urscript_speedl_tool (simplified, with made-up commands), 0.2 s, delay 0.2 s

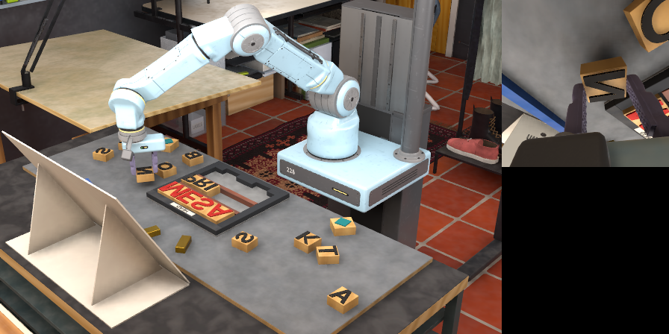R -303 796 1563, 0 100 0, 97 0 22, 43. Base. Camera 855, -1 45 89, 100 1 0

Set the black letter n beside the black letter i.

speedl(in_tool([-0.156, 0.172, -0.026, -0.03, -0.02, -0.59]), a=5)
rq_move(137)
set_base([0.000, 0.000, 0.00])
